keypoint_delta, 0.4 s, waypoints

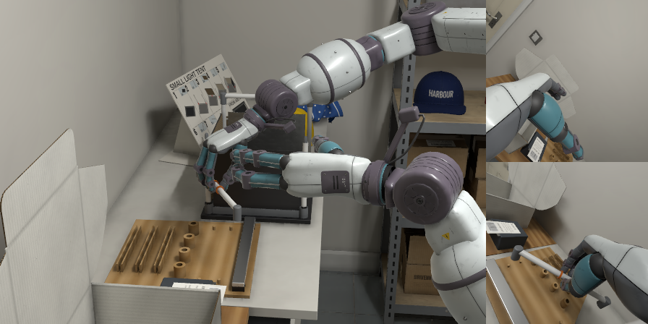R -70 724 1610, -23 97 -8, -90 -24 -37, 12, tips 21 41 153, 33 73 155, 10 73 154. L 56 426 1070, -41 9 91, 91 -6 42, 119, tips 21 14 152, 30 -130 154, 6 -130 154. Base. Camera 1685, 0 38 92, 100 1 0

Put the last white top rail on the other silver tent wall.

R521407561503498479535504472t501513496i499494497m499493497 L500500500500500500500500500t500500500 B500500500
